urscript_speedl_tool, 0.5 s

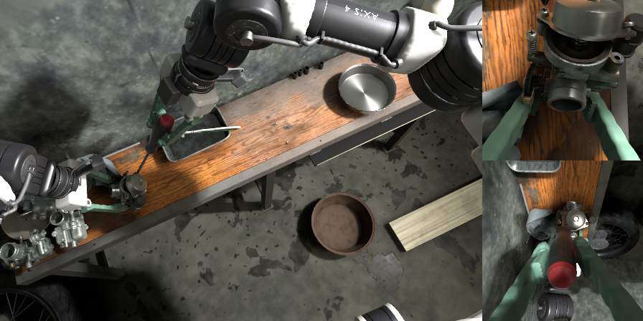R -182 562 287, -54 83 -15, 52 19 -84, 26. L -344 778 217, 34 94 7, 21 0 -98, 42. Camera 805, -5 93 37, 100 5 0

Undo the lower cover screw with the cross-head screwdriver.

speedl(in_tool([0.004, 0.001, -0.001, 0.01, -0.01, 1.99]), a=5) # right
rq_move(254) # right
speedl(in_tool([0.000, 0.000, 0.000, 0.00, 0.00, 0.00]), a=5) # left
rq_move(186) # left
